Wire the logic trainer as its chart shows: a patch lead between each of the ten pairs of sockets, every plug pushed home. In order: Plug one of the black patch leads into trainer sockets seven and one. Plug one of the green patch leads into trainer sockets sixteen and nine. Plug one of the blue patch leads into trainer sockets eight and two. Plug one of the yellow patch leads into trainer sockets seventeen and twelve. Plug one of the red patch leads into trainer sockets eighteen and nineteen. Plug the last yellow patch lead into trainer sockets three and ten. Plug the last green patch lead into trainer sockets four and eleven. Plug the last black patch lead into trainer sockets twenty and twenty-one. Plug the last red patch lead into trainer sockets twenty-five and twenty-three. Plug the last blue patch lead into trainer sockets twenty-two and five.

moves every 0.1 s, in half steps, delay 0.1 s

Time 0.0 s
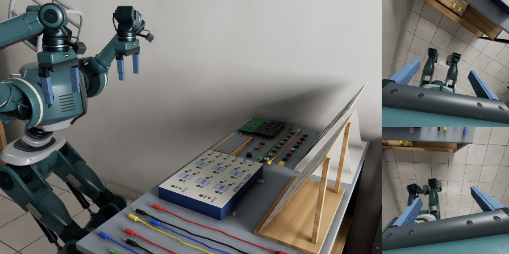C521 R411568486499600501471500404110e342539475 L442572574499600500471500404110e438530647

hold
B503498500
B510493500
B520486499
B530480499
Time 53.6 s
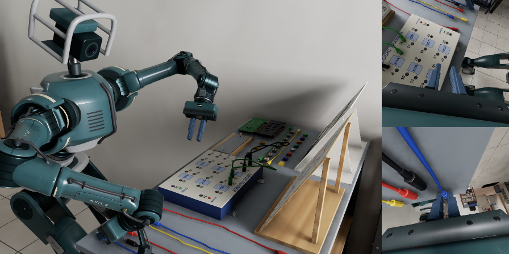C521 R442646440437567540446500416011e408580410 L502615523476577441407500538022e494569627

R500442500491500485500
R500438500485500478500
R500438500482500473500
R500436500481500470500
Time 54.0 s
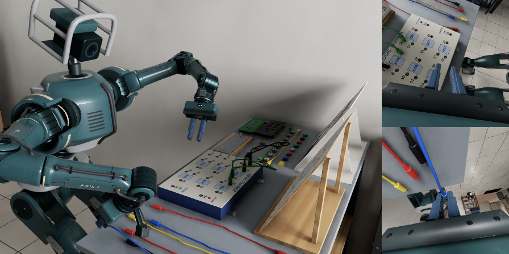C521 R442636440445576535446500416011e400577409 L502615523476577441407500538022e494569627

R500436500481500470500
R500438500481500470500
R502442499481500470500
R507444496480500472500
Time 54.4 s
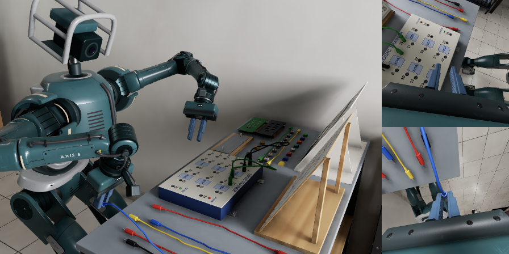C521 R442622440465591523446500416011e388576409 L502615523476577441407500538022e494569627

R522434487480500472500e487482503
R538422475481500470500e503472505
R553422464480500472500e513466505
R565432457482500473500
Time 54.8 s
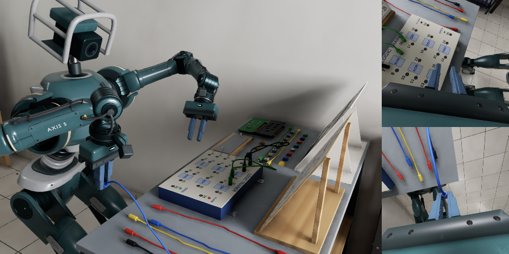C521 R447607437487599508446500416011e385573410 L502615523476577441407500538022e494569627

R575450449481500470500
R578470446479500470500
R581482444479498470500
R583484443479498468500e512488503
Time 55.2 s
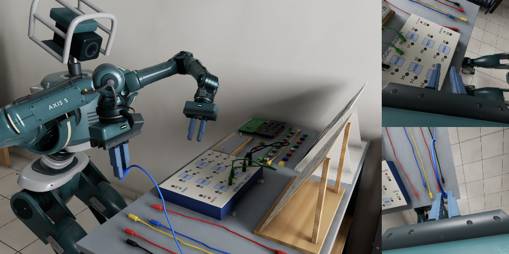C521 R463595426509599494446500416011e390568411 L502615523476577441407500538022e494569627

R583480443479498468500
R581474444479498468500
R581474444481496470500
R581470442481496470500
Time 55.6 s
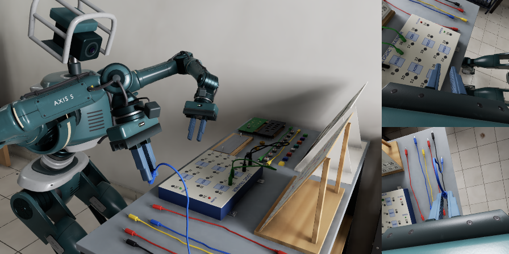C521 R481590414532593480447500415011e394565412 L502615523476577441407500538022e494569627

R573472449487498478500
R563470456491498487500e534478511
R548452467496498493500
R530434479499498498500
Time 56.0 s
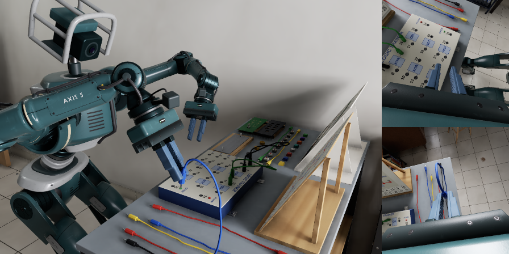C521 R497583403547584472449500414011e401562413 L502615523476577441407500538022e494569627

R515438489500496500500
R505450497
R500448500500498500500
R499436502
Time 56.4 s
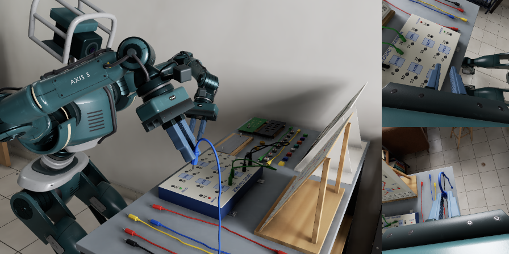C521 R502570400548583473451500413011e407557416 L502615523476577441407500538022e494569627

R499426510500498500500e519464523
R500426516498498499500e516460527
R500444525498498499500
R500468533500498500500
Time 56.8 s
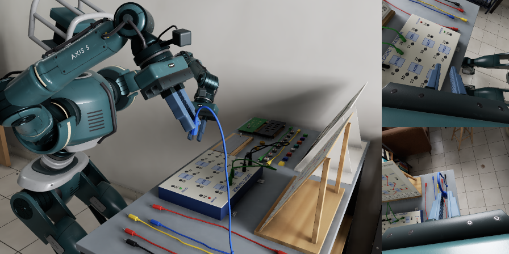C521 R502555402549583473452500412011e411549421 L502615523476577441407500538022e494569627

R499486543500496500500 L500500500
R499496551
R501500560500498500500
R501500568502498501500
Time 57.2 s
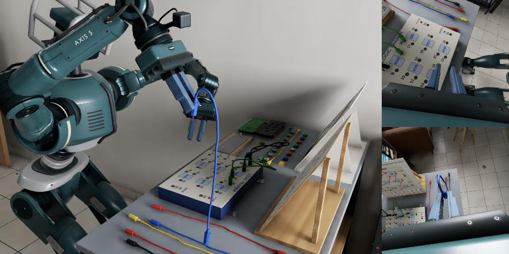C521 R501550411549583474454499411011e411546423 L502615523476577441407500538022e494569627

R502500579502496501500e499486510
R502500587e500482515
R500498595500498500500e506480516
R501500599500496500500e511480520
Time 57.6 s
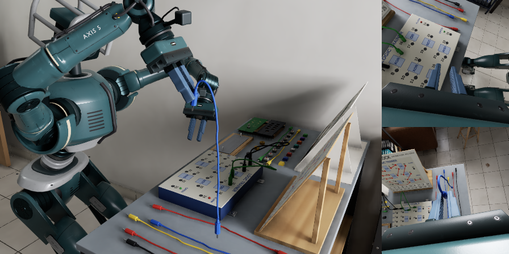C521 R501551428550583475456500410011e412544425 L502615523476577441407500538022e494569627

R501500599e515478522
R501498599e520478528
R501498599500498500500e521476530
R501500601502496501500e522474535
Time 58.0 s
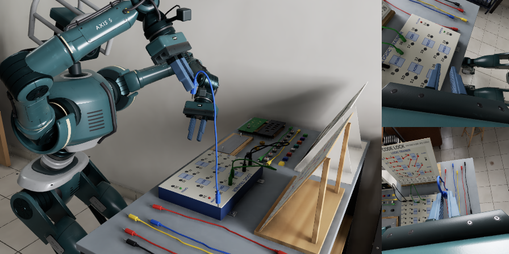C521 R501550450550583476457499410011e415539430 L502615523476577441407500538022e494569627

R501500599502496501500e523474539
R501500599500496500500e526474544
R501498599e527474546
R501498599501498498500e526476550
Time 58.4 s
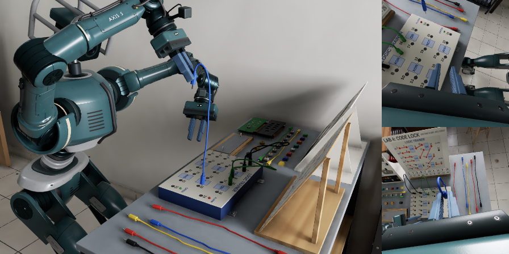C521 R501551472551583477459499409011e420533439 L502615523476577441407500538022e494569627

R501500593502496499500e524480550
R500500587502496501500e524482552
R500500579e522482549
R502500571500498500500e519486546
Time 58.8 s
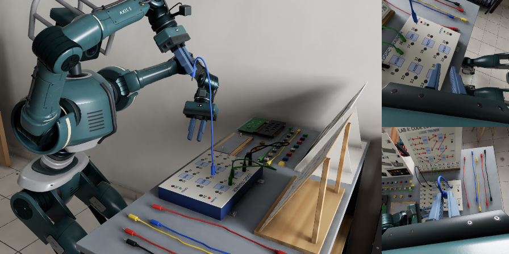C521 R501551493551583478461500408011e426528451 L502615523476577441407500538022e494569627

R501500560
R501504554
R501514544
R501526535
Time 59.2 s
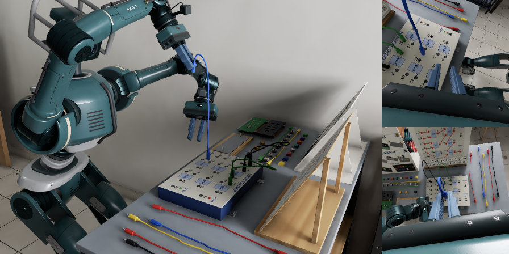C521 R501551507551583479462500408011e430525460 L502615523476577441407500538022e494569627

R500532525
R500534516
R500530508
R501522504
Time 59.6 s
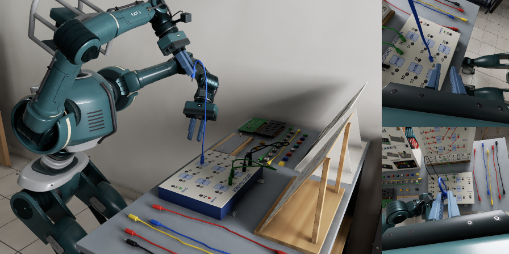C521 R501558513551583479462500408011e433526463 L502615523476577441407500538022e494569627

R500514500
R500508500
hold
hold
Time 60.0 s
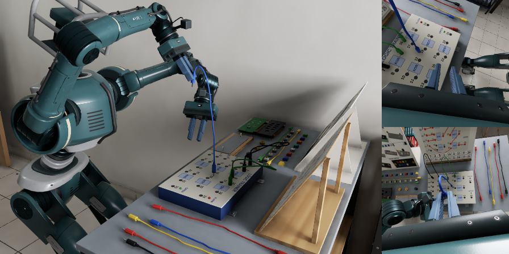C521 R501561514551583479462500408011e434527462 L502615523476577441407500538022e494569627

hold
hold
hold
hold
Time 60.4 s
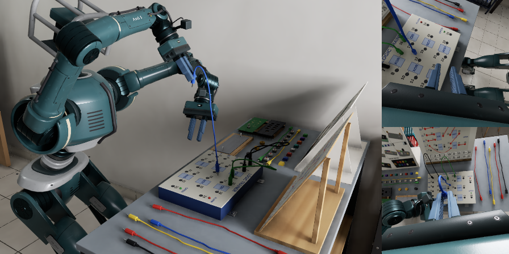C521 R501561514551583479462500408011e434527462 L502615523476577441407500538022e494569627

hold
hold
hold
hold
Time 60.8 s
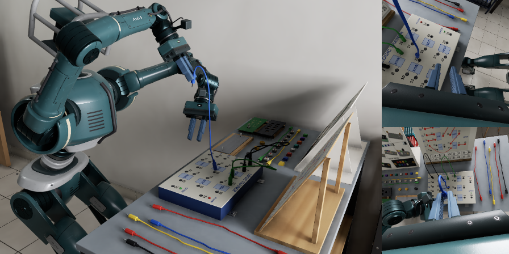C521 R501561514551583479462500408011e434527462 L502615523476577441407500538022e494569627

hold
hold
R500504500e494496500
R500508500
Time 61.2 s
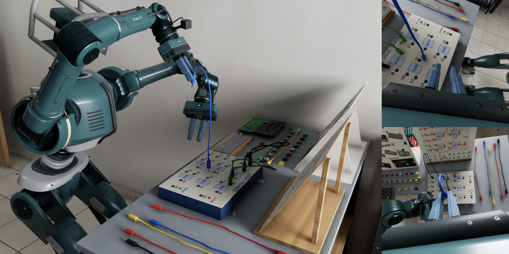C521 R501561514551583479462500408011e434527462 L502615523476577441407500538022e494569627

hold
hold
hold
L520512495500500500511
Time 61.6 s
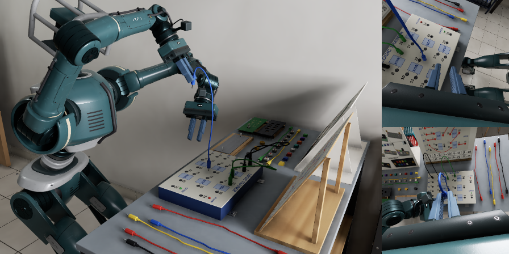C521 R501562514551583479462500408011e433526462 L502615523476577441407500538022e494569627

L540528488
L551542480e519520468
L552550474e521524460
L540552465e520524456
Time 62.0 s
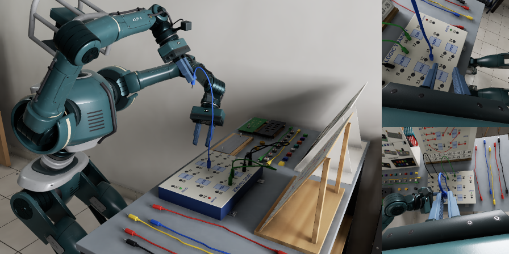C521 R501562514551583479462500408011e433526462 L509620521476577441407500538033e497572623

L523550460
L504536460
L493520465
L493508480
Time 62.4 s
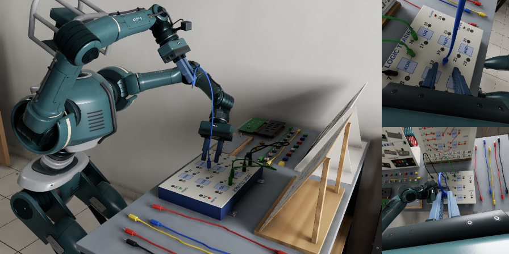C521 R501562514551583479462500408011e433526462 L515630512476577441407500538033e500577613

hold
hold
hold
L500498500500500500467
hold
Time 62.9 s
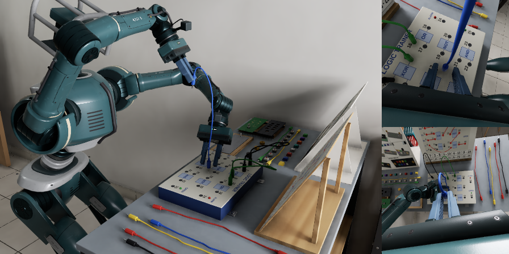C521 R501562514551583479462500408011e433526462 L514631510476577440407500537033e501577611

L500500500
hold
hold
hold
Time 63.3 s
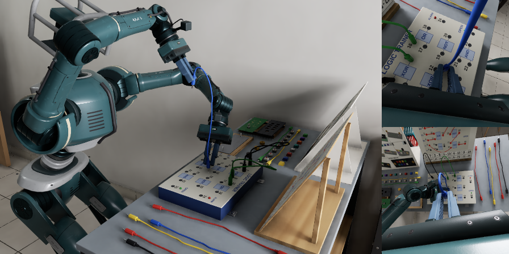C521 R501562514551583479462500408011e433526462 L514631510476577440407500538012e501577611

R502504499 L501500502
R516522500499496498500 L509490506
R533544500499494498500 L520480509
R545562501499492496500 L537480518498500501500
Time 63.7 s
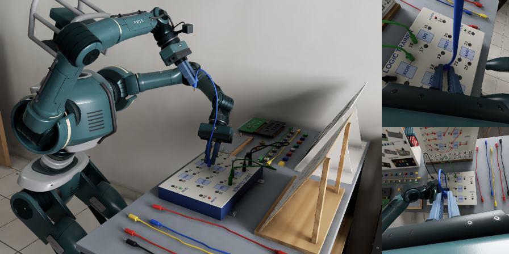C521 R504565514553582479464500407011e434527462 L515630511476577440407500538012e501577612

R551572501499488496500 L549484525e498502508
R555580502498488493500 L557488529498500501500e499502504
R558582500498488493500 L560492530498500501500
R555584502498486493500e533534498 L562498533498500501500
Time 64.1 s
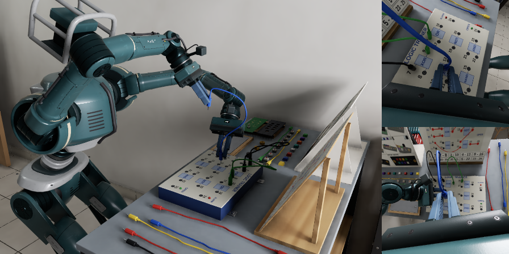C521 R515582514557580482471500404011e441534461 L526626516475575439407500538012e501578613

R554586499498486493500e533536498 L562502533496500501500
R551584501500486494500e533540498 L555504529
R549586500500486494500 L547508525
R546588499498488493500 L533510517499500502500
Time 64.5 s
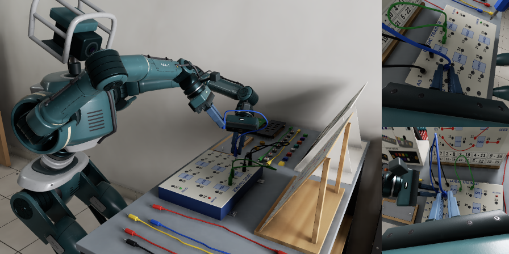C521 R527601514562577488481500402011e449542460 L539627523475574437407500538012e501581611

R542588498500488494500 L520512509
R533584498500490494500e527544501
R525578500499492496500e521538506 L502502501
R516564502499494496500e517532505
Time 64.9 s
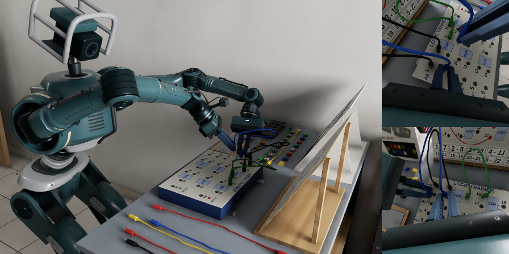C521 R536620514566574493490500401011e456553461 L543628525474573437407499538012e502583609

R511548499501496498500e512526501
R504524499
R500506500
hold
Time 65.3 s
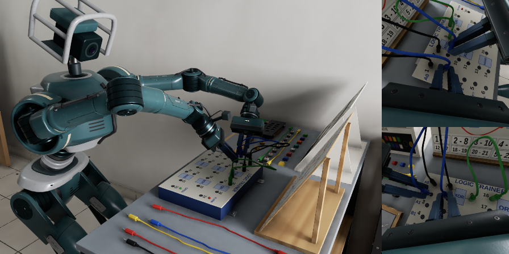C521 R538629514568574495492500400011e459559461 L543629525474573437407499538012e502584609

hold
R501504498 L504504499
R501510496 L506508500
R501512498 L502510499
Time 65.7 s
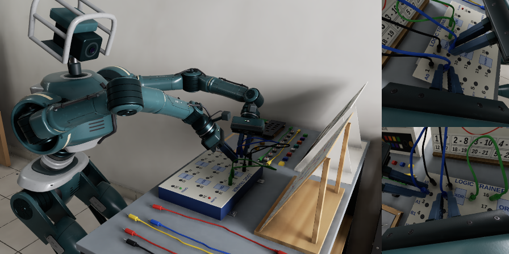C521 R537629514567574495492500400011e459559461 L544629525474573437407500538012e502584609

R500512500 L500510500
R500514500 L500514500
R500516500 L500516500498500499500
R500512500 L500510500
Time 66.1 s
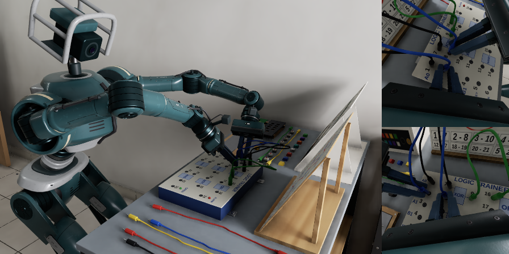C521 R537632514567574495492500400011e460561461 L544632525474573437407500538012e502585608

hold
hold
R500514500 L502512501502500501500
R500522500 L502522501
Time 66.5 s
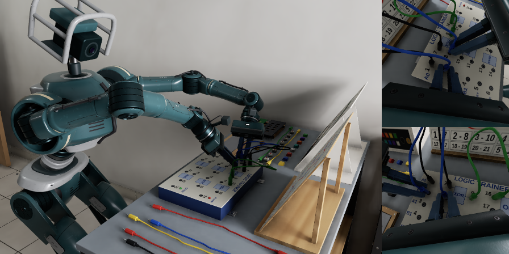C521 R537633514568573495492500400011e460561461 L544632525474573436407500538012e502586609

R501528498 L502528501
R500534500499498502500 L502534501
R502532501 L500532500
R500526500
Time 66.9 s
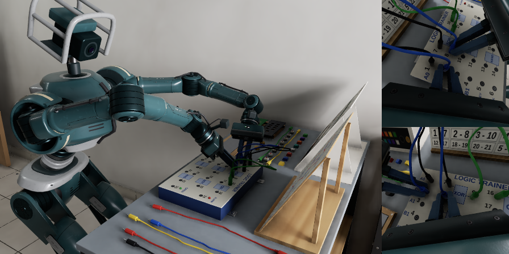C521 R537635514569572495493500400011e461563461 L544634525474572435407501538012e502588608

hold
hold
R500514500500500506500 L502516501e501494498
R500504500 L502506501506500500500e501488496
R500498500500500506500 L502500501e501490496
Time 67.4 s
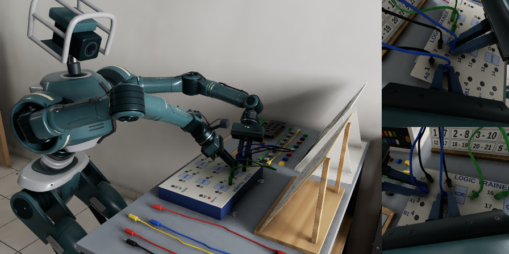C521 R537635514569573495493500400011e461563461 L544634525474572436407500538012e502587608

R501496498 L502496501e501490498
R500494500 Le500494500
hold
hold
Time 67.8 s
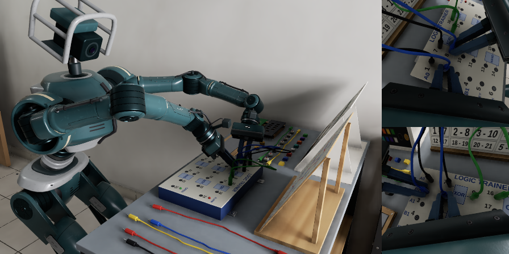C521 R538635514567574495493500400011e461563461 L544634525474574437407500538012e502586608

hold
R498494499501500498511 L502496501500500500511
hold
R498498499
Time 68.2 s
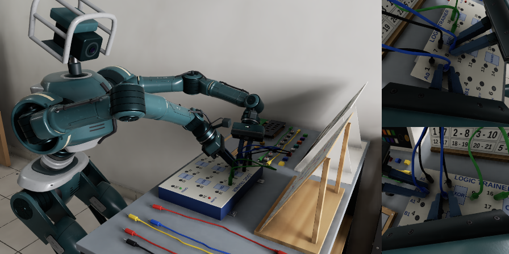C521 R538634514567574495493500400019e461562461 L544634525474574437407499538018e502586608

hold
L499500502
R488490499499500502500 L501488511
R471474499e485470494 L505470522
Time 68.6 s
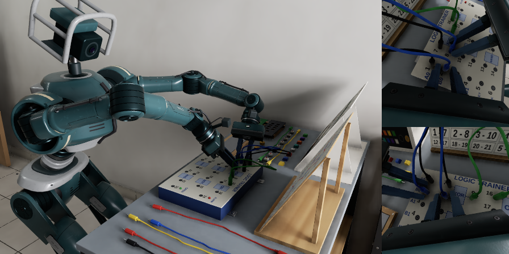C521 R537634514567574495493500400022e460562461 L544633525474574437407499538023e502586608

R454458492500504506500 L498450531501496498500
R439452482501506513500 L489436534501492498500
R429450471502506517500 L467434523500486500500e478458562
R423452462504510524500 L443440506500482500500
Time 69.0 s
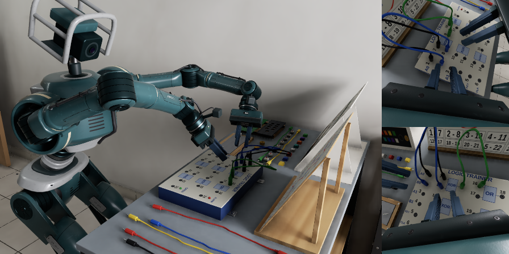C521 R526625511562578494490500400022e455554457 L543622532478574436406500533023e500581615

R419458452505512530500 L427452487502480501500
R421464445504512532500 L420466475502480501500
R427470440506514533500e453486451 L416478466502480501500e478462527
R431478441508514533500e454492455 L413486461502480501500e482458514
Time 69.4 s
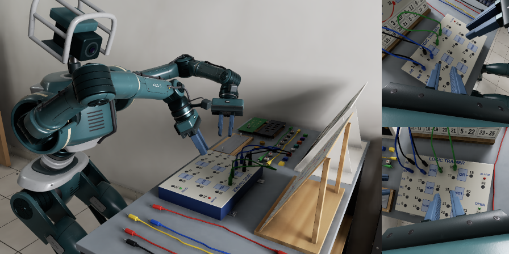C521 R509616500544590492481500402022e445548446 L526613528488575435402500518023e495572627

R435484442508514533500 L414494459500480500500e488460499
R439490439507514535500 L414498457500480500500e488454491
R441498439510514534500 L417500462502480501500
R444506438510514534500 L424502466502478501500
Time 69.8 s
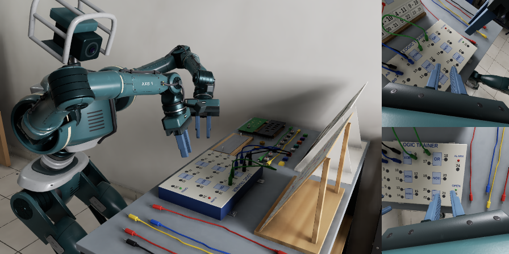C521 R495612487519598494471500404022e435547436 L507611519499576435400501503023e491562628

R446514438510514532500 L441510474501478502500
R445522440512514532500 L460520486501480502500
R445530440512512532500e466528462 L479518493499488502500
R445536440513512530500
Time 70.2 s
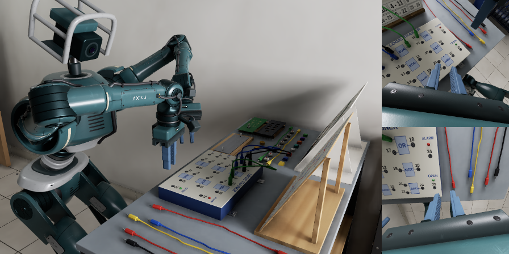C521 R483616473495600503461500408022e428554426 L496614515508577436401500488023e489551622

R444542444513514530500 L500500500500498500500
R446548447515514531500 L500500500
R452548453515514529500
R459548460515514529500
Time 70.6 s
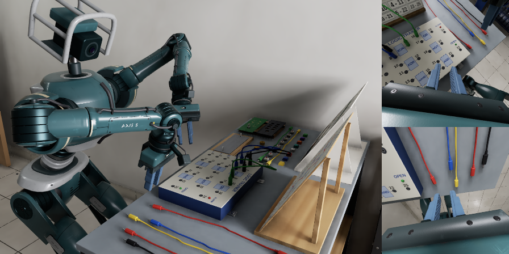C521 R471625461473595515452500412022e420562418 L495615514509576436401500486023e488549621

R470546472516512527500
R480540480516512525500e509526496
R490524491510508517500e510512501
R497510497
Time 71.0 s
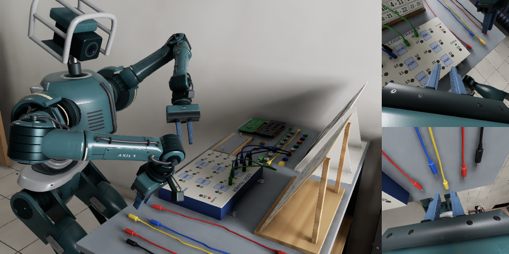C521 R465634455457585530443500418022e419569415 L495615514509576436401500486023e488549621

R500502500
hold
R500500500500500500500
R492508506508500510500
R482522514515500521500
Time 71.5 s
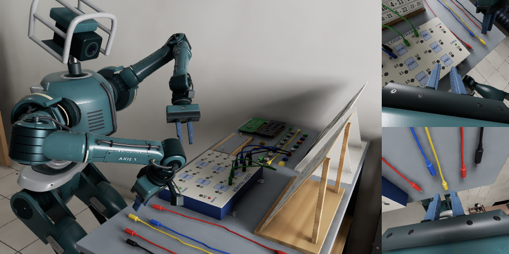C521 R464635456456584531443500418022e419570416 L495615515509576436401500486023e488549620

R477534517518498525500
R475542516518498525500
R482544512513500520500
R493538504507500512500
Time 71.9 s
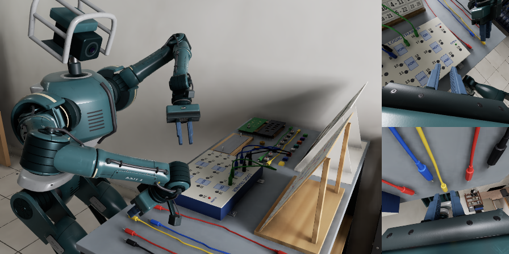C521 R460643459441570540444500417022e424576416 L495615514509576436401500486023e488549620

R498524501
hold
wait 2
R500504500500500500477
hold
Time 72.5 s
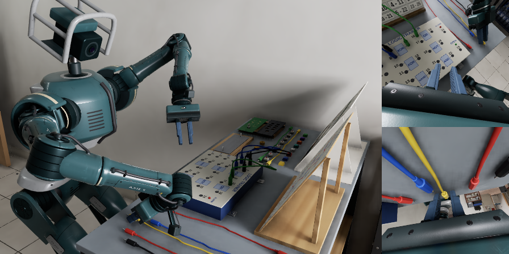C521 R459646459438567542444500417022e427580417 L495615515509576436401500486023e488549620

hold
hold
hold
hold
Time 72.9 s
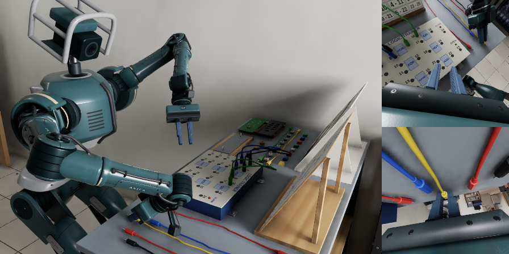C521 R459646459438566542444500417011e427580417 L495615514509576436401500486023e488549620

R499496502499502498500e494490498
R499472502497502495500e488478497
R499446502494500490500e477468494
R499436502488498482500e465462491
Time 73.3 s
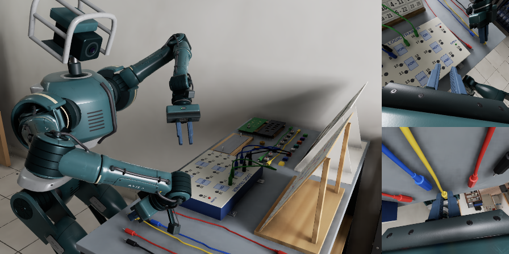C521 R459644459439568542443500418011e426577417 L495615514509576436401500486023e488550621

R500432500484500475500e455456490
R500432500480500472500e451458491
R499434502479500470500e454464494
R499432502481500470500
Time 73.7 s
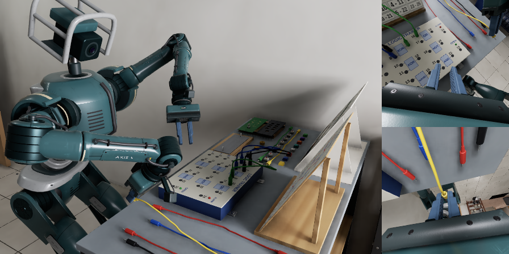C521 R459629459452582532444500417011e416568415 L495615514509576436401500486023e488550621

R498432501481500470500
R498434499478500472500
R500436500478500472500
R502438501481500470500
